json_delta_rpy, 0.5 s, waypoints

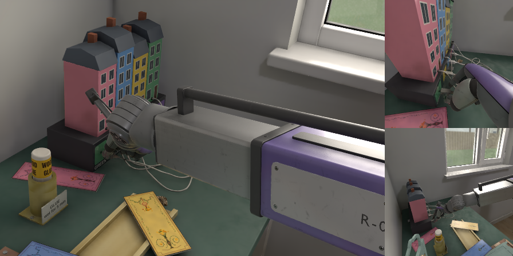R 782 -272 43, 58 3 -81, -3 -100 -6, 0, tips 13 39 120, 16 61 122, 7 33 70, -8 29 64, -17 31 57. Base. Camera 268 383 551, 40 -79 -46, -86 -50 11

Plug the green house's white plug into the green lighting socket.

{"arm": {"position": {"x": 9.8, "y": 5.5, "z": -2.3}, "rotation": {"roll": 0.3, "pitch": 0.0, "yaw": -2.1}, "thumb": {"thumb_x": 6.3, "thumb_y": 29.2, "thumb_z": -16.4}, "index": {"index_x": 5.9, "index_y": -32.3, "index_z": -13.9}, "middle": {"middle_x": 0.0, "middle_y": 0.0, "middle_z": 1.0}, "ring": {"ring_x": -0.3, "ring_y": -0.5, "ring_z": -0.1}, "little": {"little_x": 0.4, "little_y": 0.0, "little_z": 0.5}}}
